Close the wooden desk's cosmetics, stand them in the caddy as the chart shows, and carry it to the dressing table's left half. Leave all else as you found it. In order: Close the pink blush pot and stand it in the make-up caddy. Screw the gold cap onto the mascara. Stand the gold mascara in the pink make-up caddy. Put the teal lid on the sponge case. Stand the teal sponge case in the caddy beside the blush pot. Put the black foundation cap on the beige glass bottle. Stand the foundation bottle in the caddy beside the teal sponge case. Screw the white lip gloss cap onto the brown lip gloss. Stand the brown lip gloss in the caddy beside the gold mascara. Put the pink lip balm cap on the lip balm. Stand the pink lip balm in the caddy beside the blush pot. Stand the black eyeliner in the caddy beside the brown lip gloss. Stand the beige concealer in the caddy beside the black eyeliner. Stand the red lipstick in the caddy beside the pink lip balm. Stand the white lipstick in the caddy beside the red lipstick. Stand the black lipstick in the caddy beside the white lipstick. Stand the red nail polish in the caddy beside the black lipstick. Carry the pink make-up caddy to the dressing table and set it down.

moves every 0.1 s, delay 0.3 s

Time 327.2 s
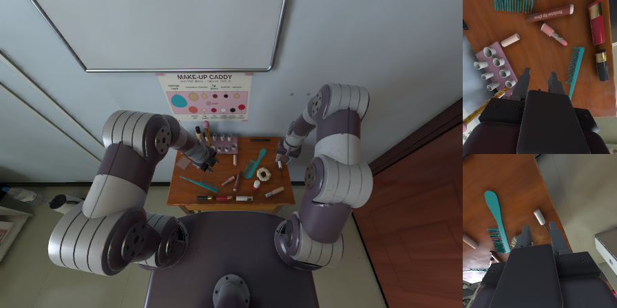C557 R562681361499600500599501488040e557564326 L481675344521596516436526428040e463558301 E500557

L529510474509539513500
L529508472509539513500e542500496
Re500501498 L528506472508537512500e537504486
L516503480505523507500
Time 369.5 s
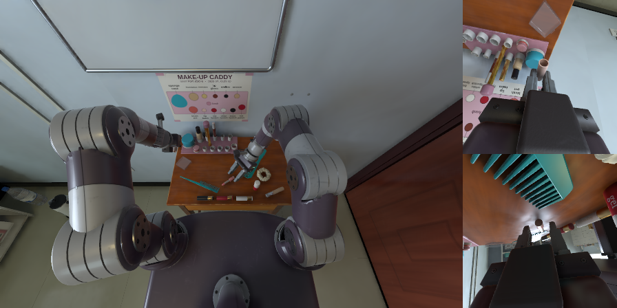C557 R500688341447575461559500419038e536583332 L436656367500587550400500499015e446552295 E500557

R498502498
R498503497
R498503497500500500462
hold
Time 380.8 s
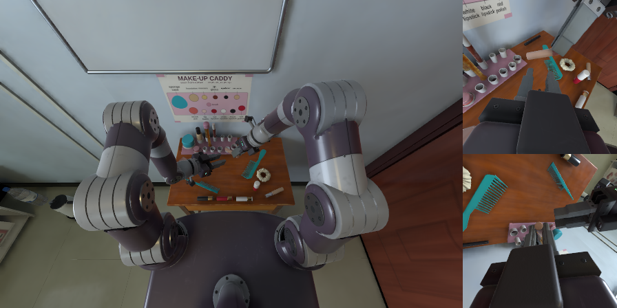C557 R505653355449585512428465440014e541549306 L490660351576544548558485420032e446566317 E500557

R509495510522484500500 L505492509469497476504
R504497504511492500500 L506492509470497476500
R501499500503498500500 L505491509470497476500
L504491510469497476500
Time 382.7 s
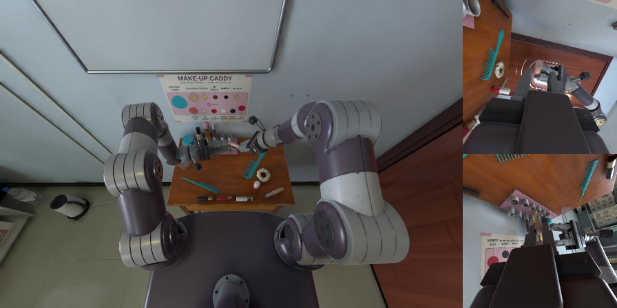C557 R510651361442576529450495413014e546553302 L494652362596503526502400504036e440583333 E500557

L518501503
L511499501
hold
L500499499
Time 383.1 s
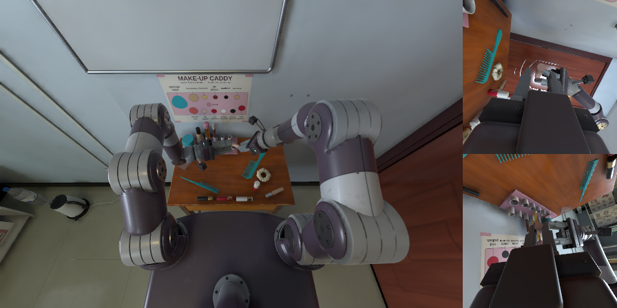C557 R509651361442576529450495413014e545553301 L501653363596502527500400505036e447584335 E500557

L500499499500500500464
L500499499
hold
hold
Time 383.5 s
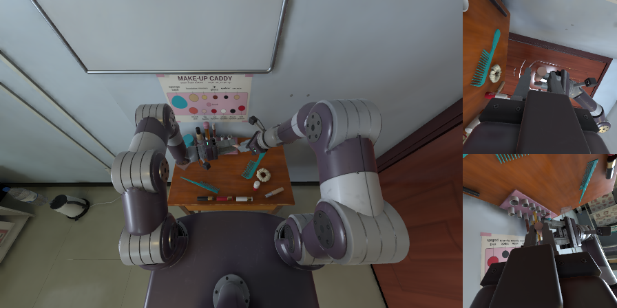C557 R510651361442576529450495413014e545553302 L503653363596502527500400505036e447584335 E500557

hold
hold
R500499499500500500510
R500499499500500500509
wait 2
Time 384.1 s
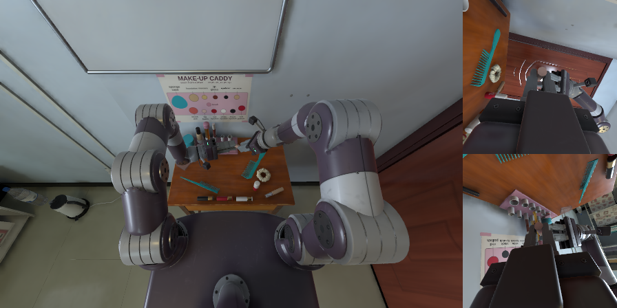C557 R509651361442576529451495413022e545553302 L503653363596502527500400505014e447584335 E500557

R506493497
R517482493499501500500
R530484494497506498500
R541499501494514495500
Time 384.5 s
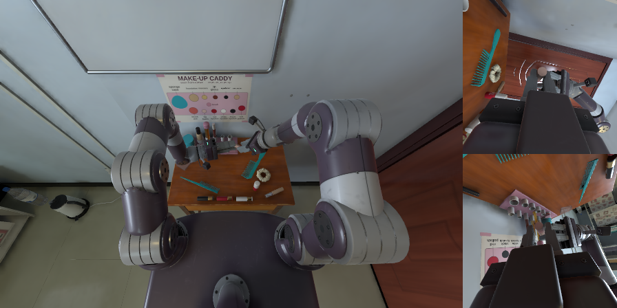C557 R511650360442576529450495413023e546552301 L503653363596502527500400505014e448584335 E500557

R548511507492520493500 L494502502506503505500
R551515510491522492500 L483507508517508514500
R551516510492523492500 L475510511524511520500
R551515510493523492500 L472510511526512522500
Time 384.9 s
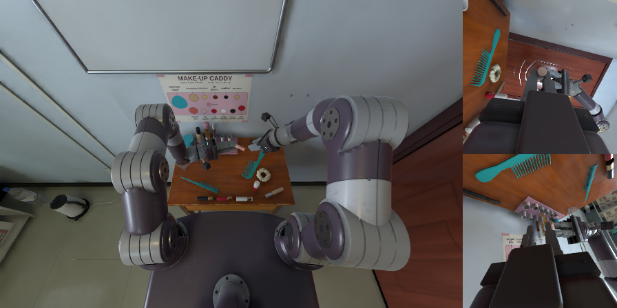C557 R527649361452581533435492424023e550548299 L502653364597504526503400501014e446584335 E500557

R552515509494523492500 L471510511527512522500
R552515509496523492500 L471511512527512522500
R541512507497519494500 L472511513526512522500
R520505503 L471511513526512522500
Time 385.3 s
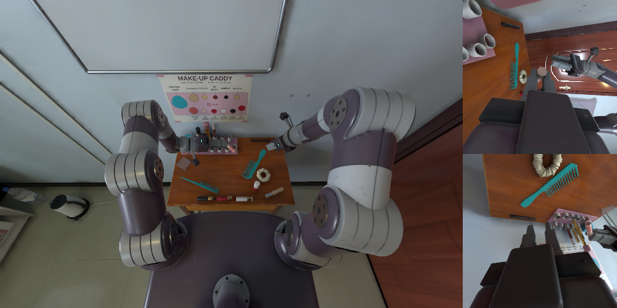C557 R549655366472589536413493451023e556549304 L490658369595526514530413461014e440580333 E500557

L470510514526512522500
R500499499 L470510514527511522500
L470509514527511522500
L470509515526511522500
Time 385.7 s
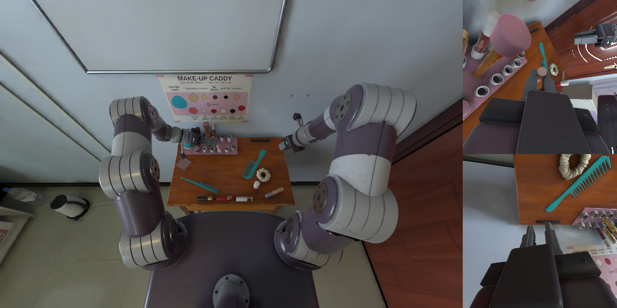C557 R560659368483591537406496466023e559550307 L477664375585551512542448426014e436576331 E500557

L476511513521509519500
L485516507513506512500
L493514503507503506500
hold
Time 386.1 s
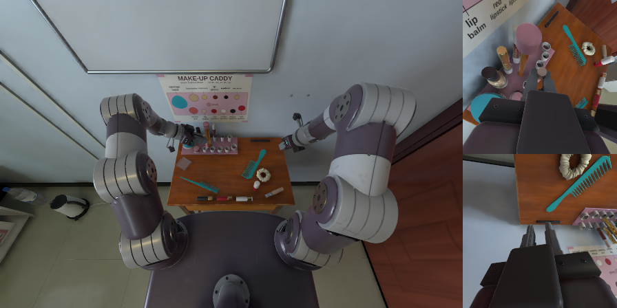C557 R560659368483591537406497466023e559550307 L465668381569569522538492408014e435572328 E500557

hold
L501499498
hold
hold
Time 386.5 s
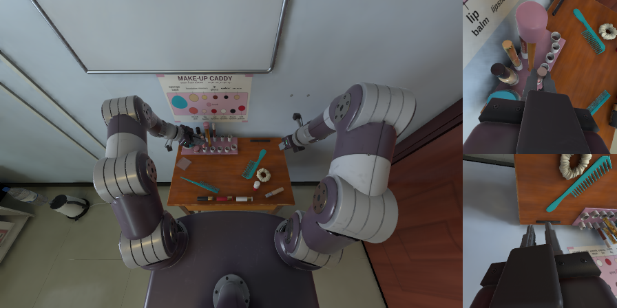C557 R560659368483591537406497466023e559550307 L463672382566571525535500406014e435574329 E500557

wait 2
L501501498
L501503497501500500500
L501505497
L500506499
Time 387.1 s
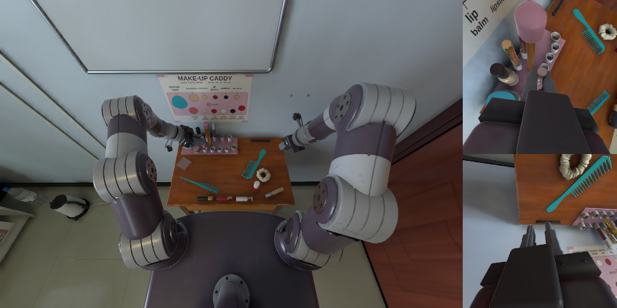C557 R560659368483591537406497466023e559550307 L463672382566571525535500406014e435574329 E500557

L500506500
L500505499
L500502499
L500500499
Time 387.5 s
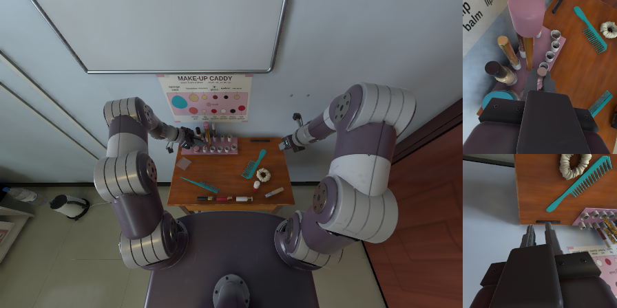C557 R560659368483591537406497466023e559550307 L463675381566571525535500406014e435577330 E500557

hold
hold
L500505499
L500511499
L500510499
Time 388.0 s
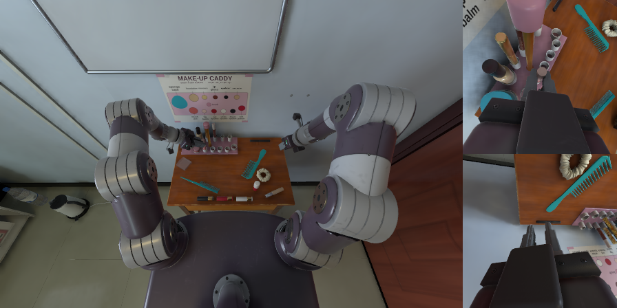C557 R560659368483591537406497466023e559550307 L463676381566571525535500406014e435577330 E500557

L500505499500500500510
L500501499500500500509
hold
hold
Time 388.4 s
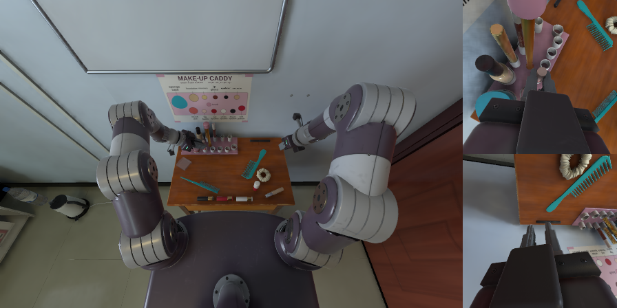C557 R560659368483591537406497466023e559550307 L463680381566571525535500406024e434580331 E500557

hold
hold
hold
hold
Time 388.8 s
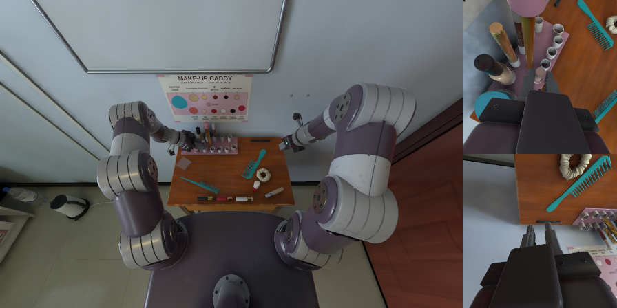C557 R560659368483591537406497466023e559550307 L463680381566571525535500406023e434580331 E500557

hold
hold
hold
hold
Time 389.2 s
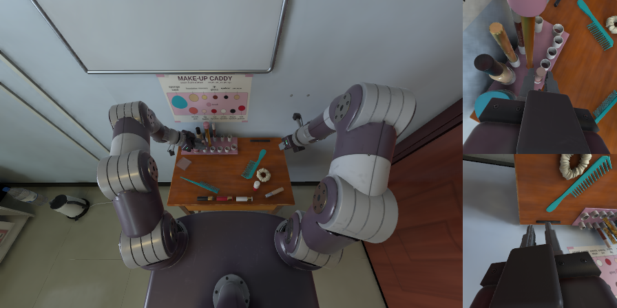C557 R560659368483591537406497466023e559550307 L463680381566571525535500406023e434580331 E500557

R494505509503514499500 L493489496
R489512518506527497500 L485478493500499501500
R486513520507531496500 L476473487498494504500
R486513518507532497503 L471473482495489508500
R487513518507533497500 L469474478493486511500
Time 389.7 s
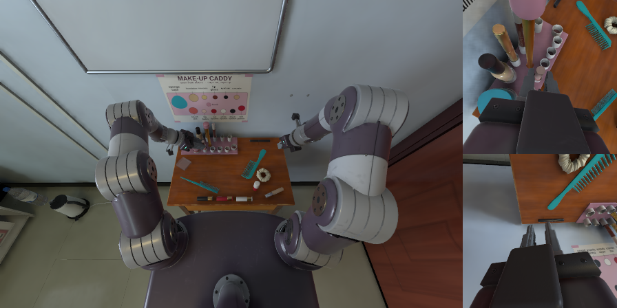C557 R557661372493590543401499485023e554553307 L460676380566571526536500407023e432576329 E500557

R488513518507532497500 L468474476492485513500
R488512519507532497500 L467473476492484513500
R487512518508532497500 L469475478492485512500
R486513518508532497500 L480484485495490508500
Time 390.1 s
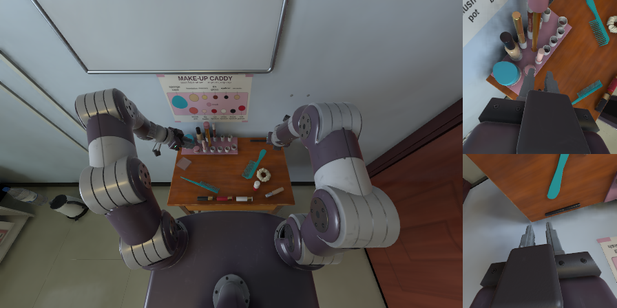C557 R551668381519585549405502532026e544563311 L447665372549582530553499415023e432560318 E500557

R486513517507532497503e471530528 Le502493493
R486513517507532497500
R485513516507531497500
R485513515507531497500
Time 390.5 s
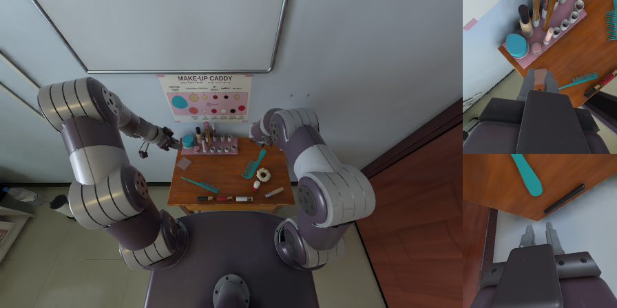C557 R546673389544579542431500572029e532575321 L438658366534589531566501425023e434550310 E500557

R485513514507531497500
R486513513507529497500
R487513512506526497500
R491510507504518498500
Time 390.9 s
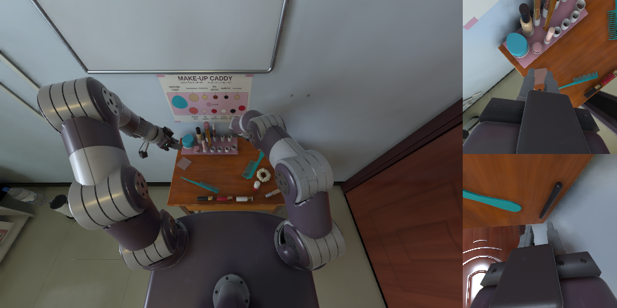C557 R539679396564574523473493596029e521594331 L439658365534589530565501424023e434550309 E500557

R497505502502508499500
hold
hold
hold
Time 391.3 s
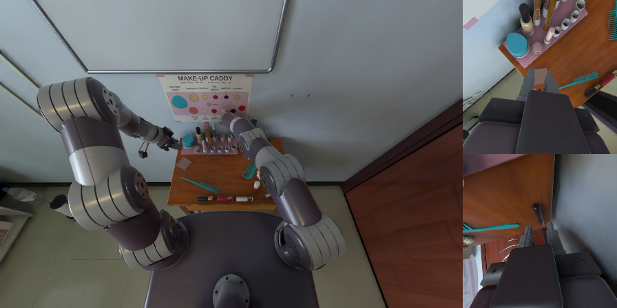C557 R535683399570571509500489599029e518612336 L439658365534589530565500424023e435550309 E500557

hold
hold
hold
hold
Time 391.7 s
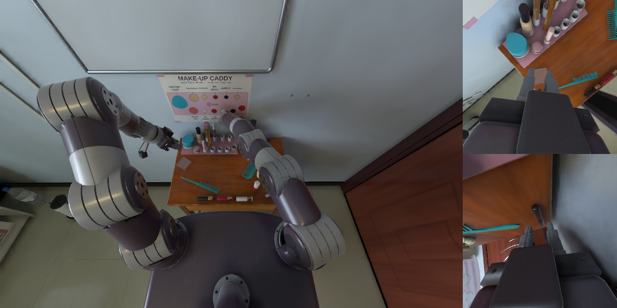C557 R535683400570571509500488599029e518614336 L439658365534589530565500424023e434550309 E500557

hold
hold
R502499498
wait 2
R502499499
R506504500
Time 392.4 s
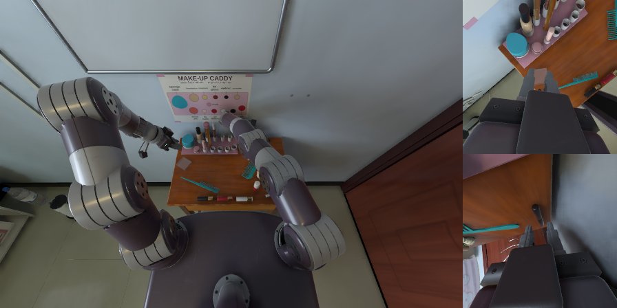C557 R535683399570571509500488599029e518614336 L439658365534589530565500424023e434550309 E500557

R511509501500499499500
R513511501
R512510500
R509507499
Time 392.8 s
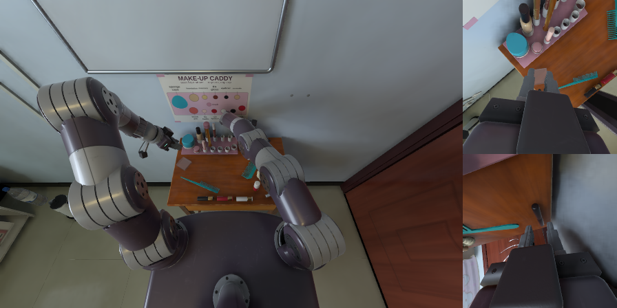C557 R536684400570571509500488599029e518614336 L439658365534589530565500424023e434550309 E500557

R507505499
R506503500
R505503500
hold
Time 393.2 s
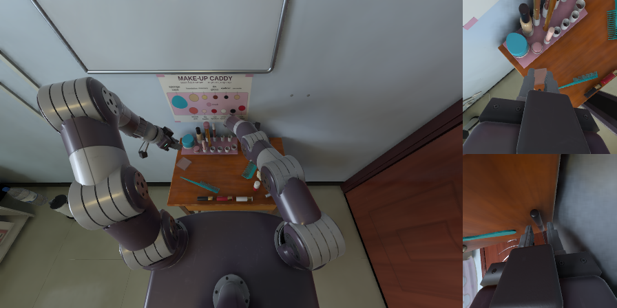C557 R541689400571570509499488599029e521618337 L439658365534589530565500424023e434550309 E500557

hold
R501502498500500500471
hold
hold
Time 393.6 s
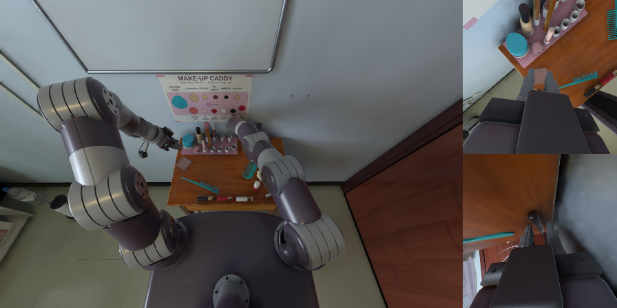C557 R542690401571570509499488599029e521618337 L439658365534589530565500424023e434550309 E500557

hold
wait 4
R501488498500499500500
R500476499498496500500
R495475499494486499500
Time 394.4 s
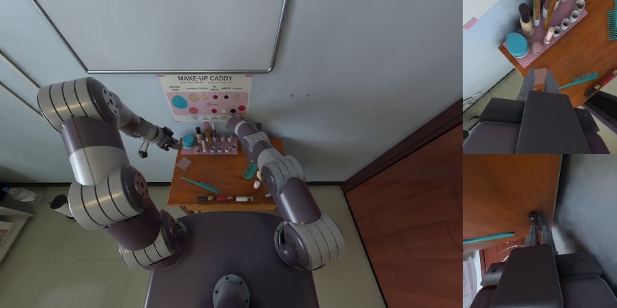C557 R542690401571570509499488599011e521618337 L439658365534589530565500424023e434550309 E500557

R492483498489476497500
R489489499486469496500
R488492499485467496500
R488493498485466494500
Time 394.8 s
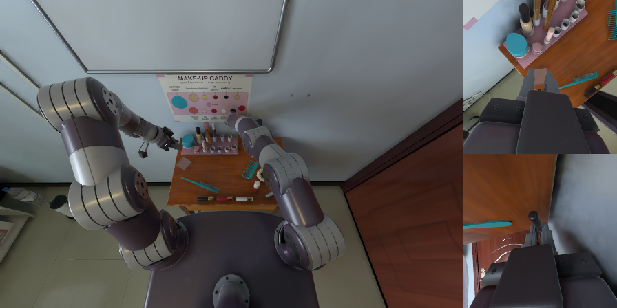C557 R541683400570570514488492599011e521609336 L439658365534589530565500424023e434550309 E500557

R488493497486465493500
R488492496486465492500
R488491495486465490500
R487491495487465488500
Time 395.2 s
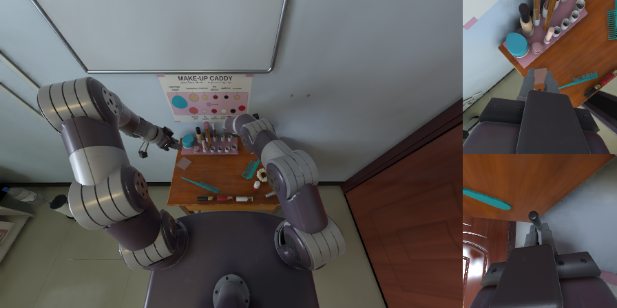C557 R535679400564569535438518577011e519594330 L439658365534589530565500424023e434550309 E500557

R487492495488466487500
R487491494488466487500
R488491494489466486500
R488491494490466485500
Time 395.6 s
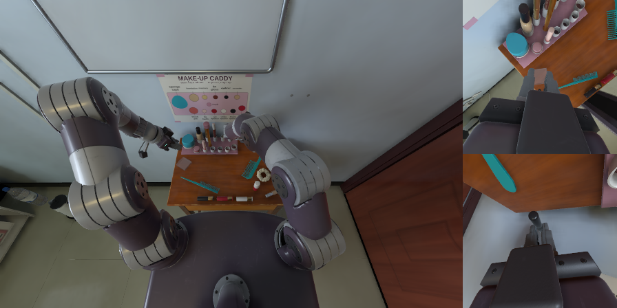C557 R529676399552568552414543529011e519585325 L439658365534589530565500424023e434550309 E500557

R487492494491465484500
R487492493492465483500
R487491493493466483500
R487491494493466482500
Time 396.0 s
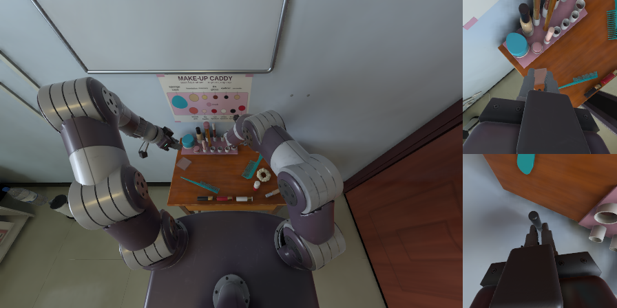C557 R524673396539567563422560484011e520579321 L439658365534589530565500424023e434550309 E500557

R487492494494466482500
R487493494496466482500
R486493495497466482500
R486493495498465481500
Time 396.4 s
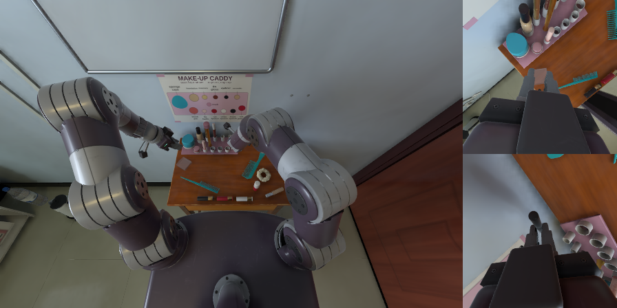C557 R517669393519566572468574441011e523572316 L439658365534589530565500424023e434550310 E500557

R486493496499465481500
R486494497500465482500
R486494498501465483500
R486495498503465483500
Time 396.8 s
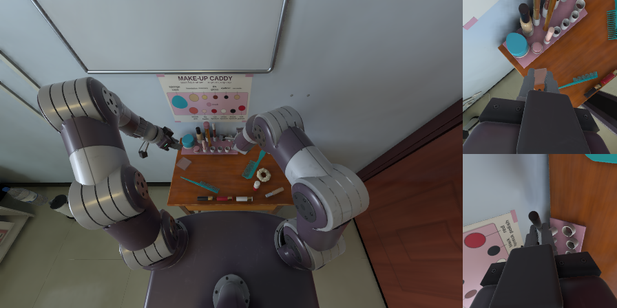C557 R511666391499566575523573435011e526569314 L439658365534589530565500424023e434550310 E500557

R485495499504465483500
R485496500505465483500
R486496502506465484500
R486498503507465485500
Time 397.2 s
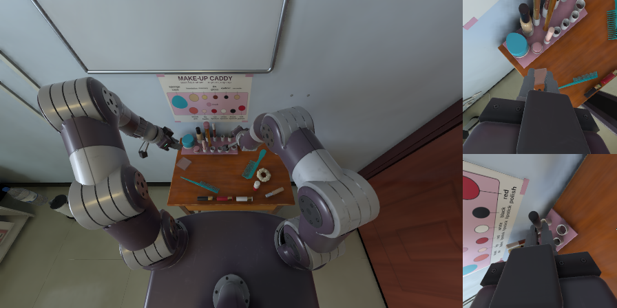C557 R505664390479567571570561463011e530568313 L439658365534589530565500424023e434550310 E500557

R486499504507465486500
R486500506508464487500
R486501507510464487500
R486501508511464488500
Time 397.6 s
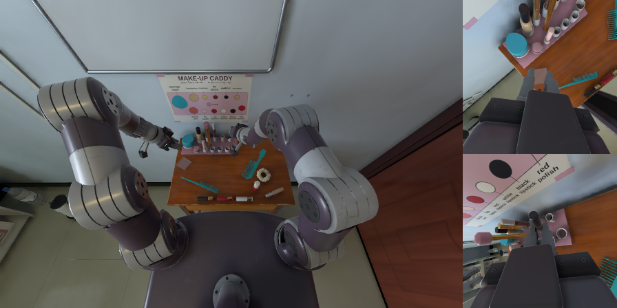C557 R498663392461568562590541512011e533568318 L439658365534589530565500424023e434550310 E500557

R487501511511464490500
R487503512511464491500
R488505512512466492500
R492510508509476495500
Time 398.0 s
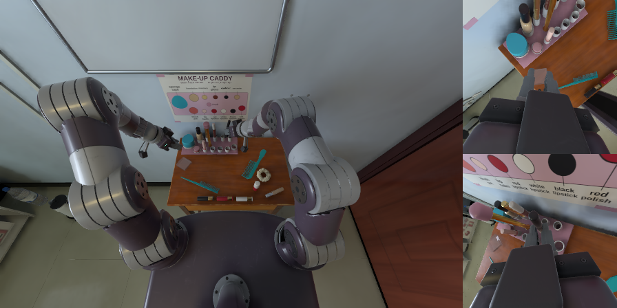C557 R492664396445569546576519562011e534571327 L439658365534589530565500424023e434550309 E500557

R496513503505487497500
R499508500
R500502499501499500500
hold
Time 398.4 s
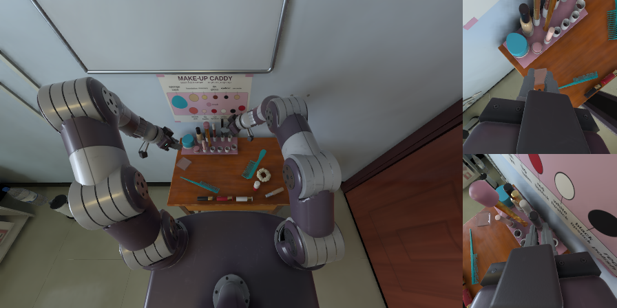C557 R488668400436570530544502590011e534580334 L439658365534589530565500424023e434550309 E500557

hold
hold
R501499499
hold
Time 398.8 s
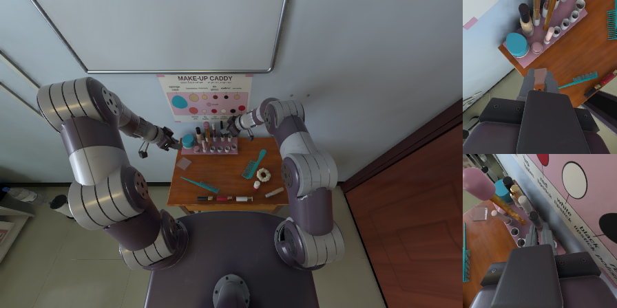C557 R487669401435570530542500591011e534581335 L439658365534589530565500424023e434550309 E500557

hold
R501500500500500499500
R502501501
R502503501500500499500
R501504500
R500505500500500500500
R501504499
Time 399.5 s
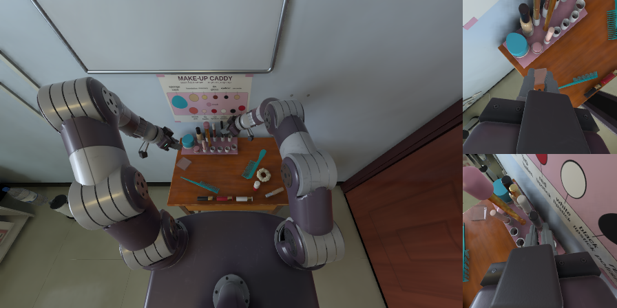C557 R488670401436571529542500591011e534581335 L439658365534589530565500424023e434550309 E500557

R501502499
hold
hold
hold
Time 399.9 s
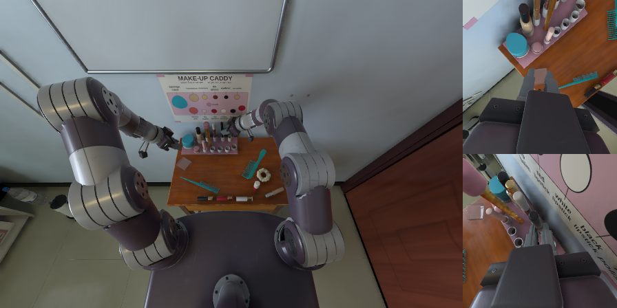C557 R488672401436571529542500591011e534583336 L439658365534589530565500424023e434550309 E500557

R501508499
R501516499
R501515499
R501510499500500500510
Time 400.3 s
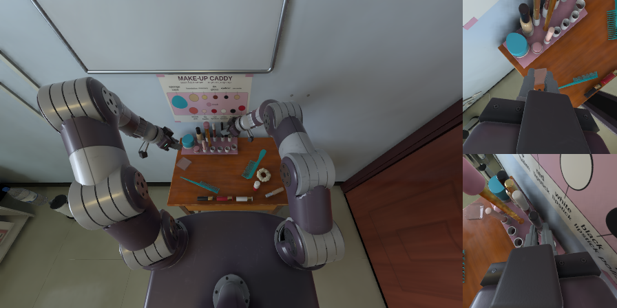C557 R488674401436571529542500591011e534584336 L439658365534589530565500424023e434550309 E500557

R500506498500500500509
R500501499
hold
R501499499
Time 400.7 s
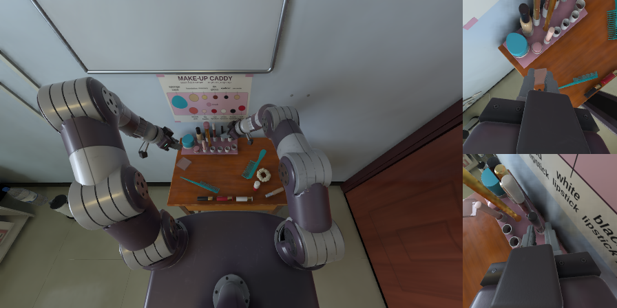C557 R488679401436571529541500591021e534589337 L439658365534589530565500424023e434550309 E500557

hold
hold
hold
hold
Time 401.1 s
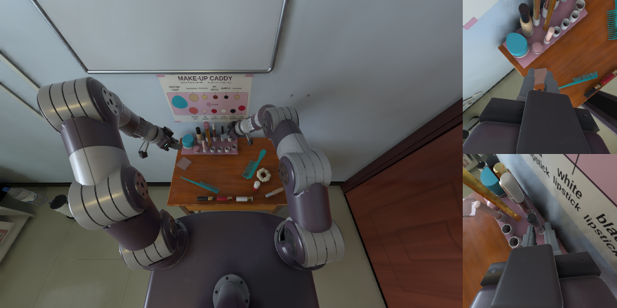C557 R488679401436571529542500591020e534589337 L439658365534589530565500424023e434550309 E500557

hold
hold
hold
hold
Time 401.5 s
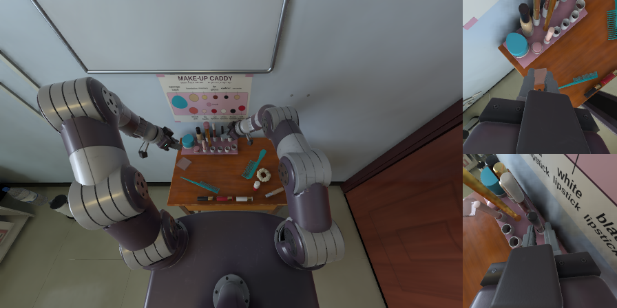C557 R488679401436571529542500591020e534589337 L439658365534589530565500424023e434550309 E500557

hold
hold
hold
hold
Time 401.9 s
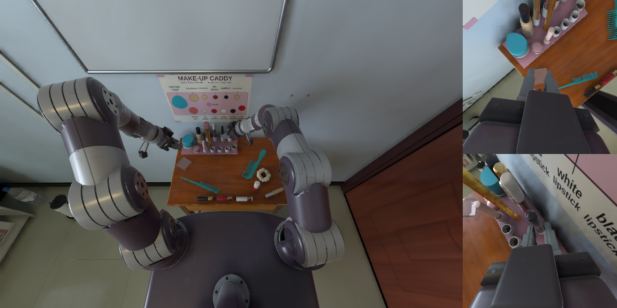C557 R488679401436571529542500591020e534589337 L439658365534589530565500424023e434550309 E500557

R508487496 L521503487501503496500
R517477492500501500500 L541506475502505493500
R529478485499505498500 L548506469503506493500
R537484481497509496500 L547505467503506493500
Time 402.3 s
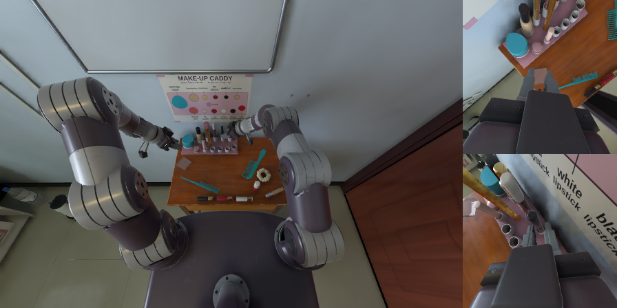C557 R489678401436571529542500591020e535586336 L442659363537588530564499423023e435550308 E500557

R542488480496512496500 L546505466502505493500
R544490479496513496500 L545505466501504494500e518502487
R545490478495513495500 L544504465501504495500e519503484
R546490477495513495500 L544503464500504496500
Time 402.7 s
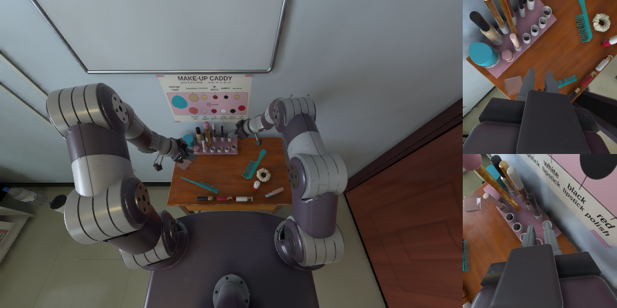C557 R504670394443575534552501585020e541574331 L462661350548583530557496418023e442550305 E500557

R546490478495514495500 L544503464500504496500
R546491478495514495500 L544504464500504497500e522501494
R545491477495513495500 L544506465500504498500e526501499
R545490477495513495500 L545507467499504499500
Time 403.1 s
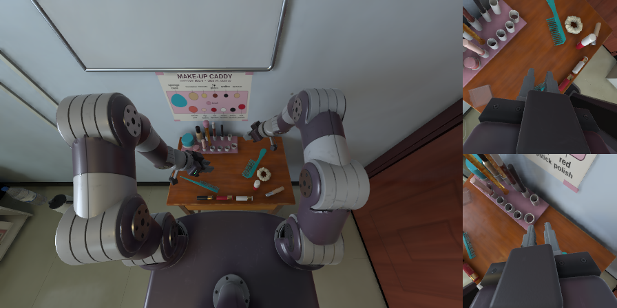C557 R523664386456580540569502573020e548561322 L481661336554579528553494415023e451549298 E500557

R545491477495513495500 L546509470499503500500
R545490477495513496500 L547510472499503501500
R545490477495513496500 L547512476500504503500
R542491479496513496500 L546514481500504503500
